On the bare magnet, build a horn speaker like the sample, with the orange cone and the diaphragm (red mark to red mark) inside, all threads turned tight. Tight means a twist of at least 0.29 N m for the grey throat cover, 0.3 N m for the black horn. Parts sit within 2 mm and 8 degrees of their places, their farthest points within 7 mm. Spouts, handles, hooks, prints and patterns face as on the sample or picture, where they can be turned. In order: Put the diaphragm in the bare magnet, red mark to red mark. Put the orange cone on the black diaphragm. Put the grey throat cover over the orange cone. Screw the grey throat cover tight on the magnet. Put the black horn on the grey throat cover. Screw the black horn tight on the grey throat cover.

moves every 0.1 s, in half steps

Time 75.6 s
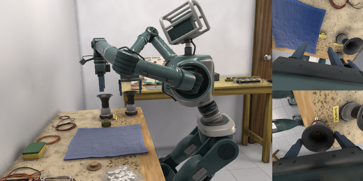C511 R488572585500600500400500492104e525485642 L457552528501600500493500600068e490514463

R500500500498394500500
R500500500498390500500
R500500500498390500500
R500500500500390500500e486528517
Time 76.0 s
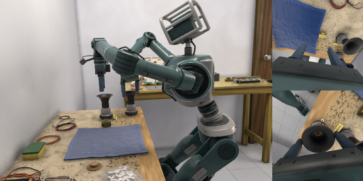C511 R489572584500600500441500419105e521492648 L457552528501600500493500600068e490514463

R498500500500388500500
R500500502498388500500
R500500502498390500500e492528517
R498500502498390502500
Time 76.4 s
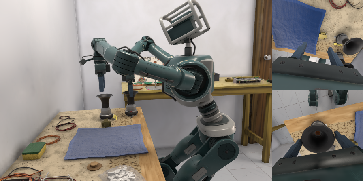C511 R489572585501600500508500400105e519498651 L457552528501600500493500600068e490514463

R500500500500388500500
R498500500500388500500e489524509
R498500500500388500500
R498498500498390500500
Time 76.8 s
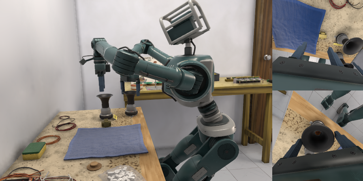C511 R488572585500600500584500446105e516504653 L457552528501600500493500600068e490514463

R500500500498390500500e493522509
R500500500500390500500
R500500500500388500500
R498500500500388500500e492522505
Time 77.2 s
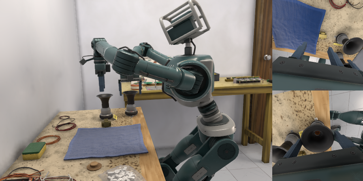C511 R488572585500600500597500523105e514509655 L457552528501600500493500600068e490514463

R498500500500388500500
R500500498500388500500
R500500500500390500500e494518505
R500500500498390500500
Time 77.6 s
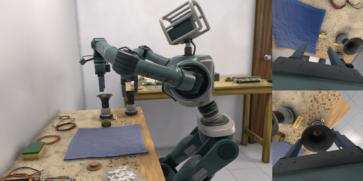C511 R488572585500600500550500586105e513513656 L457552528501600500493500600068e490514463

R500500500500390500500
R500500500500388500500e494514501
R500500498500388500500
R500500498500390500500
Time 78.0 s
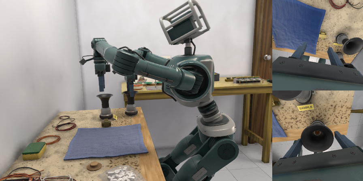C511 R488572585500600500472500596105e512517656 L457552528500600500493500600068e490514463

R500500500500396500500
R500500500500434500500
R500500500500474500500
Re502492500
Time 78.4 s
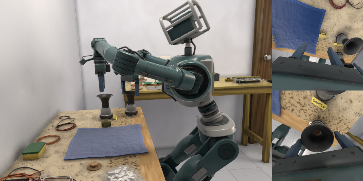C511 R488572584500600500430500571105e511520656 L457552528501600500493500600068e490514463

hold
hold
R500500500500500500485
hold
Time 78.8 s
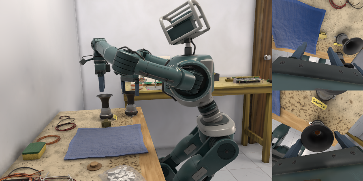C511 R488572584500600500429500571101e511519656 L457552528501600500493500600068e490514463

R500500500
hold
R498500502500508500500
R498500502500546500500
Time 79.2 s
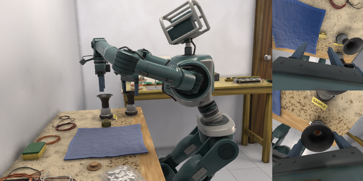C511 R488572584500600500429500571093e511519656 L457552528501600500493500600068e490514463

R498500502500586500500
R498502502500606500500e506484499
R498502502500610500500
R498502502500610500500
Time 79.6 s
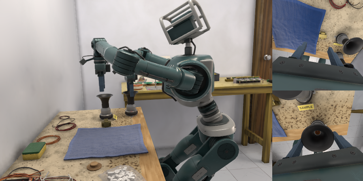C511 R488572584500600500482500598093e512516656 L457552528501600500493500600068e490514463

R498502502500612500500e508478497
R498502502500610500500
R500502502500610500500
R500502502500610500500e508480497
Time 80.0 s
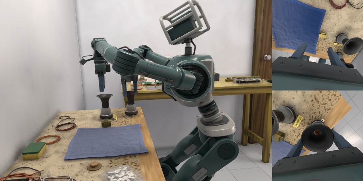C511 R488572584500600500565500576093e513513656 L457552528501600500493500600068e490514463

R500502502500612500500
R500502502500612500500
R500502502502610498500e507478493
R500502502500610498500
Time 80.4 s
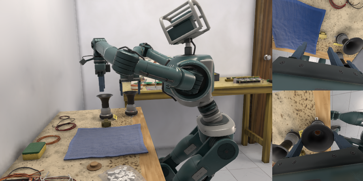C511 R488572584500600500599500516093e515508655 L457552528501600500493500600068e490514463

R502502502500608500500
R502502502502610498500e509474491
R502502502500610498500
R502502502500610498500
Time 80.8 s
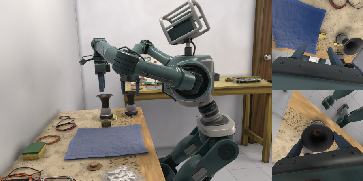C511 R488572585500600500581500441093e517503653 L457552528501600500493500600068e490514463

R502504500502610498500e509472487
R502504500500610498500
R502504500500610498500
R504504500500610498500
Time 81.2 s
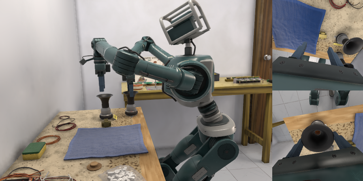C511 R488572585499600500504500400093e519498651 L457552528501600500493500600068e490514463

R504504500500610498500e512468483
R504504500500610498500
R504504500500608498500
R504504500500608498500
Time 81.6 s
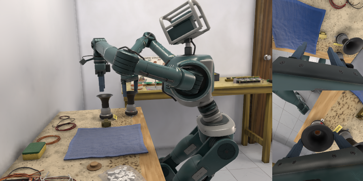C511 R488572585499600500439500421093e522491647 L457552528501600500493500600068e490514463

R504504500500608498500e515468472
R504506500500610498500
R504506500500602498500
R504506500500566498500
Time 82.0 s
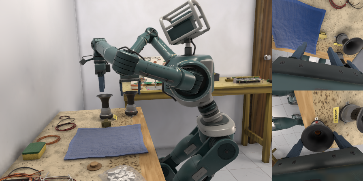C511 R488572585499600500400499496093e525484641 L457552528501600500493500600068e490514463

R504506500500526498500
hold
hold
R500500500500500500500
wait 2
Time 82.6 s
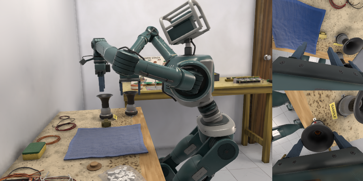C511 R488572585499600500400499508093e526483640 L457552528501600500493500600068e490514463

hold
R502502500500464498512
R504504500500428498500
R504504500500408498500
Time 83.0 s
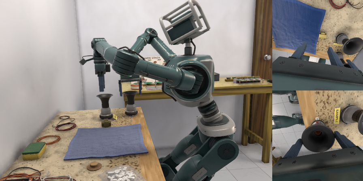C511 R488572585500600500403500475105e524486642 L457552528501600500493500600068e490514463

R500502500498400500500
R500500500498396500500
R500500502498396500500
R500500500500396500500e487526515
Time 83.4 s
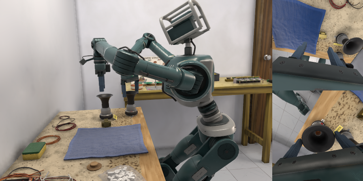C511 R489572585500600500446500416105e521493648 L457552528501600500493500600068e490514463

R500500500500394500500
R498498500500394500500
R498500502498396500500e489526515
R498500500498396500500
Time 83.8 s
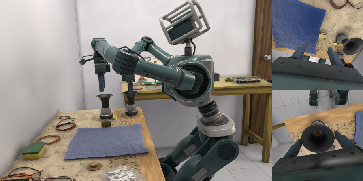C511 R488572585500600500519500402105e518499651 L457552528501600500493500600068e490514463

R500500500498394500500
R500500500500394500500
R500500500500396500500e493520509
R498500500498396500500
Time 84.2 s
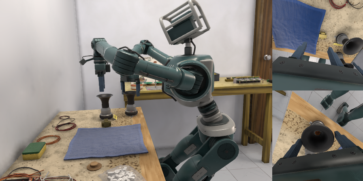C511 R488572585500600500582500443105e516504653 L457552528501600500493500600068e490514463

R498500500498396500500
R498500502500394500500e493520507
R500500500500402500500
R500500500500438500500
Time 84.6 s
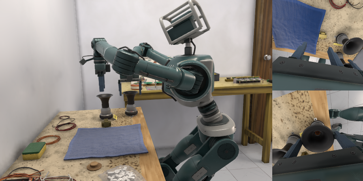C511 R488572585500600500600499505105e515508655 L457552528501600500493500600068e490514463

R500500500500476500500
hold
hold
R500500500500500500485
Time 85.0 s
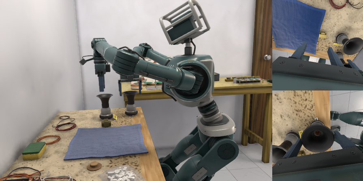C511 R488572585501600500599499515105e514509655 L457552528501600500493500600068e490514463

hold
hold
hold
R500500500500508500500
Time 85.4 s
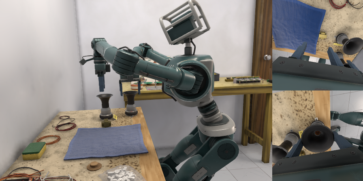C511 R488572585500600500599499515095e514509655 L457552528501600500493500600068e490514463

R500500500500546500500
R500500500500588500500e510478495
R500500500500608500500
R502502500500612500500
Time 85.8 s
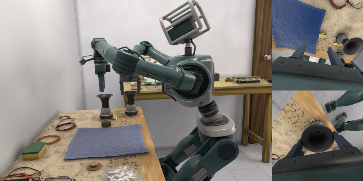C511 R488572585500600500593499464095e516506654 L457552528501600500493500600068e490514463

R502502500502612500500e509474491
R500502500502612500500
R500502500502612500500
R500502500502608500500e509472487
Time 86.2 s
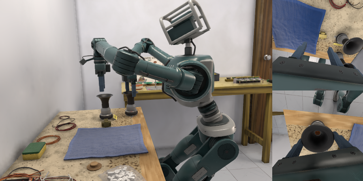C511 R488572585500600500538500407095e518501652 L457552528501600500493500600068e490514463

R500502500502586500500
R500502500502564500500
R500502500502554500500
R500500500500498500500
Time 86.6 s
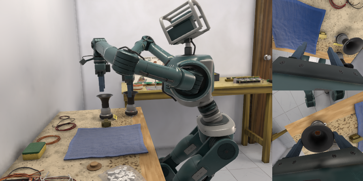C511 R488572584500600500492500400095e519497650 L457552528501600500493500600068e490514463

hold
hold
hold
hold
R500500500500524500500
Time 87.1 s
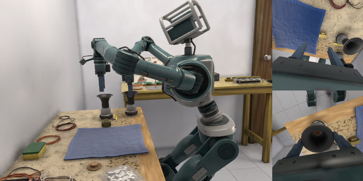C511 R488572585500600500499500400093e519498651 L457552528501600500493500600068e490514463

R500500500500544500500
R500500500500534500500
R500500500500520500500
hold
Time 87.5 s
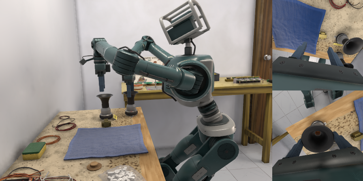C511 R489572584500600500484500401094e519497650 L457552528501600500493500600068e490514463

hold
R498500500500514500513
hold
hold
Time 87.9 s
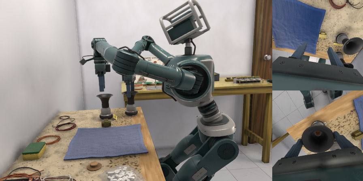C511 R488572585500600500481500402104e519497650 L457552528501600500493500600068e490514463

hold
hold
hold
R500488500e508490499
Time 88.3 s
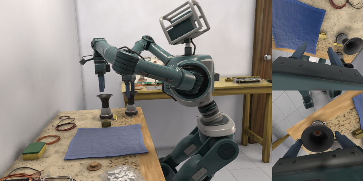C511 R488572585500600500478500402107e519497650 L457552528501600500493500600068e490514463

R500474500e512486501
R500450500e518482502
R502428502e525480506
R519418512e538478516
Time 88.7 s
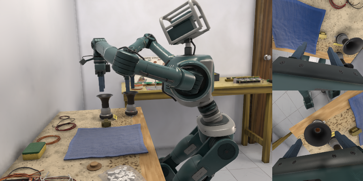C511 R488565584500600500478500403107e523493650 L457552528501600500493500600068e490514463

R541422526e549482529
R558444537e556492541
R562468538e554502543
R549484529
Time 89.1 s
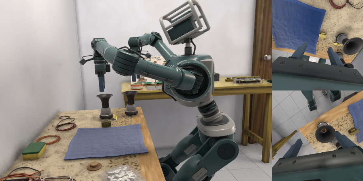C511 R499550591500600499478499403107e534491658 L457552528501600500493500600068e490514463

R532492519
R515496509
hold
hold
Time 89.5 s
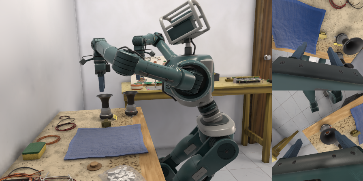C511 R504548593500600499478499402107e538492661 L457552528501600500493500600068e490514463

hold
hold
hold
hold
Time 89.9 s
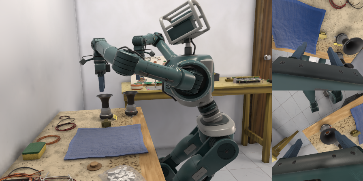C511 R504549593500600499478499402107e537492661 L457552528501600500493500600068e490514463

hold
hold
hold
hold
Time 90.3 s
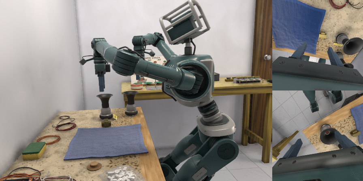C511 R504549593500600499478499402107e537492661 L457552528501600500493500600068e490514463

done
